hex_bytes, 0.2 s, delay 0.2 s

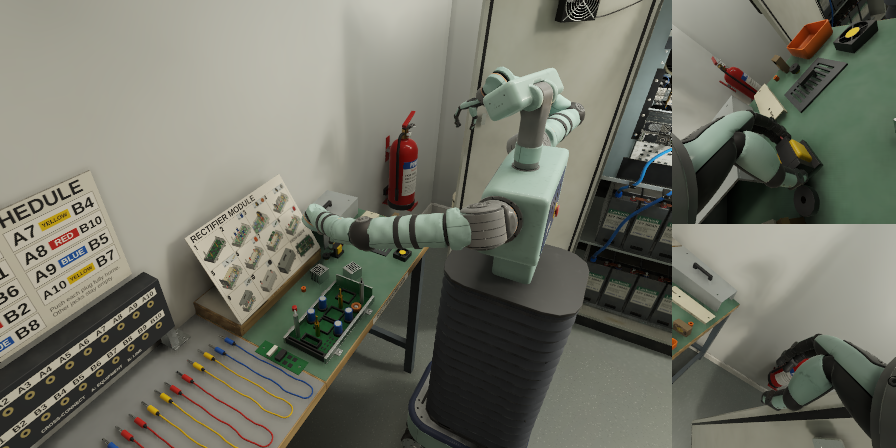R 456 624 1521, 0 100 0, -74 0 67, 39, tips 13 14 105, 20 64 106, 5 65 105. L -34 956 1243, 0 100 -1, -54 -1 -84, 43, tips 13 -10 105, 20 -66 105, 5 -66 106. Base. Camera 995, -2 57 82, 100 4 0

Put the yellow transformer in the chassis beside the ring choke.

800800800800800800858800800800800800800800800800800800800800800800B0280B7717E77F58247F580087F7E8800800800
